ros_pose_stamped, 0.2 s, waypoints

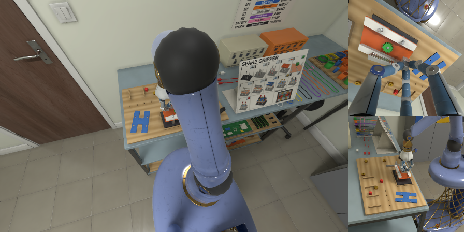R 440 57 145, -1 3 -100, 1 100 3, 11, tips 0 -14 146, 14 7 148, -9 6 147. Base. Head -15 57. Camera 7 133 728, 52 -14 -84, -27 -96 0
pose: {position: {x: 0.4404, y: 0.0572, z: 0.1454}, orientation: {x: -0.007, y: -1.000, z: -0.017, w: 0.004}}
gripper: {position: 0.0107}
thumb: {thumb_x: 0.0000, thumb_y: -0.0137, thumb_z: 0.1459}
index: {index_x: 0.0137, index_y: 0.0073, index_z: 0.1477}
middle: {middle_x: -0.0091, middle_y: 0.0058, middle_z: 0.1472}
base: {forward: 0.0000, left: 0.0000, turn_left: 0.000}
head: {pan: -0.269, tilt: 0.999}

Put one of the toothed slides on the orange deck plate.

pose: {position: {x: 0.4399, y: 0.0554, z: 0.1340}, orientation: {x: -0.023, y: -0.999, z: -0.032, w: 0.005}}
gripper: {position: 0.0000}
thumb: {thumb_x: 0.0000, thumb_y: -0.0035, thumb_z: 0.1407}
index: {index_x: -0.0030, index_y: -0.0015, index_z: 0.1382}
middle: {middle_x: 0.0052, middle_y: -0.0029, middle_z: 0.1378}
base: {forward: -0.0001, left: 0.0000, turn_left: 0.000}
